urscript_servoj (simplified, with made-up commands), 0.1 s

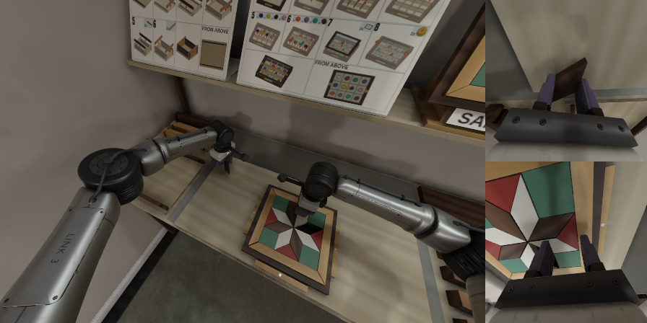R joints 75 43 -84 108 78 -89 -5, 492 -183 74, 0 1 -100, 94 -34 0, 46. L joints 89 15 -108 57 99 -75 -84, 669 125 63, 0 1 -100, -83 57 0, 37. Torso joints 354. Base. Head 5 51. Camera 236 7 618, 63 6 -78, 9 -100 0
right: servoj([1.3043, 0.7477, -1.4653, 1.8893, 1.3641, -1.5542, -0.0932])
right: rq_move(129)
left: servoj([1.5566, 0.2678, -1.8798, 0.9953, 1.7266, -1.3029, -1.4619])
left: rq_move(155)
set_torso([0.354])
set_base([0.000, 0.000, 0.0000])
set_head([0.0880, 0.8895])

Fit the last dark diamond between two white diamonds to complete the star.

right: servoj([1.3494, 0.8316, -1.4275, 1.9816, 1.4296, -1.6072, -0.0890])
right: rq_move(37)
left: servoj([1.6118, 0.2686, -1.9045, 1.0947, 1.7603, -1.3065, -1.2799])
left: rq_move(179)
set_base([0.000, 0.000, -0.0002])
